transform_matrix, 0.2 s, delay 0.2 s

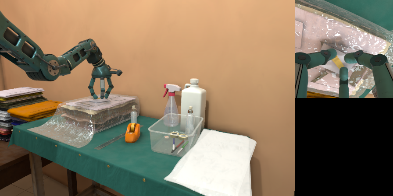R 658 111 142, -2 2 -100, -99 16 2, 26, tips 0 -24 151, 9 5 146, -26 15 152. Camera -76 -643 351, 81 54 -21, 55 -83 0
matrix: -0.157 -0.988 -0.015 0.658 -0.988 0.156 0.015 0.111 -0.012 0.017 -1.000 0.142; gripper: 0.026; thumb: 0.000 -0.024 0.151; index: 0.009 0.005 0.146; middle: -0.026 0.015 0.152

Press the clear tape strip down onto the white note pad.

matrix: -0.157 -0.987 -0.015 0.657 -0.987 0.157 0.015 0.109 -0.013 0.018 -1.000 0.135; gripper: 0.011; thumb: 0.000 -0.014 0.147; middle: -0.010 0.006 0.146
